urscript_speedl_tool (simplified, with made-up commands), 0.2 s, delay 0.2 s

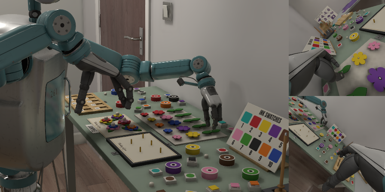R -98 301 993, 0 100 0, 91 0 41, 96, tips 15 -12 123, 21 106 124, 4 106 125. L 241 523 1492, 1 100 -4, -41 4 91, 12, tips 15 -27 125, 15 -66 125, 6 -44 74. Base. Camera 564, 0 27 96, 100 0 0

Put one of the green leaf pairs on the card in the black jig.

right: speedl(in_tool([0.000, 0.000, 0.000, 0.00, 0.00, 0.00]), a=5)
right: rq_move(0)
right: set_thumb([0.000, 0.000, 0.000])
right: set_index([0.000, 0.000, 0.000])
right: set_middle([0.000, 0.000, 0.000])
left: speedl(in_tool([-0.002, 0.002, 0.041, 0.00, 0.00, 0.00]), a=5)
left: rq_move(222)
left: set_thumb([0.000, 0.000, 0.000])
left: set_index([0.000, 0.000, 0.000])
left: set_middle([0.000, 0.000, 0.000])
set_base([0.000, 0.000, 0.00])
